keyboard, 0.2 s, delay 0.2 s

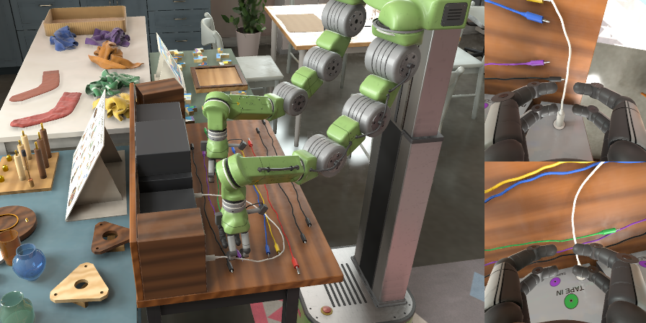R -69 940 1411, 0 100 -7, -1 -7 -100, 21, tips 18 -18 130, 18 18 131, -18 18 131, -18 -19 131. L -14 938 1060, 0 100 0, 30 0 -95, 21, tips 19 18 131, 18 -19 131, -18 -18 131, -18 19 131. Base. Camera 1022, 1 53 85, 100 -1 0

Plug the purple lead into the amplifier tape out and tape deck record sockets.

R> a5 r1 w26 e7 L> d3 r1 w5 q9 x1
